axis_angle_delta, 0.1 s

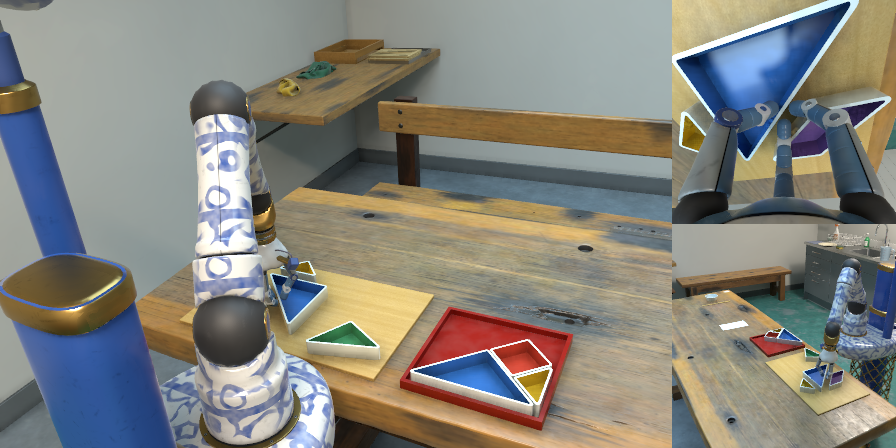R 434 224 45, 3 -3 -100, -71 70 -4, 16, tips 0 -16 147, 14 8 147, -14 8 147. Base. Camera -468 -534 790, 75 48 -44, 50 -86 -9

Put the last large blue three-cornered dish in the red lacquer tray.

position: 0.1 -0.1 -0.4; rotation: 0.53 -0.77 -0.36 0.1; gripper: 0.6; thumb: 0.0 0.5 0.0; index: -0.5 -0.3 0.0; middle: 0.5 -0.3 0.0
base: 0.0 0.0 0.0
